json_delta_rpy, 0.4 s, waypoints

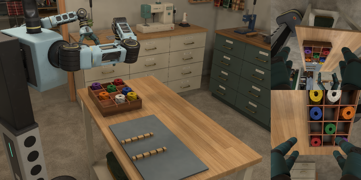R 518 -68 227, 0 0 -100, -92 38 0, 84, tips 19 -50 131, 19 50 131, -19 50 131, -19 -50 131. L 533 236 250, -14 -46 -88, 95 -30 0, 112, tips 19 66 131, 19 -66 131, -19 -66 131, -19 66 131. Base. Camera -504 -1116 748, 66 61 -44, 67 -74 0

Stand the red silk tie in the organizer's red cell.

{"done": true}
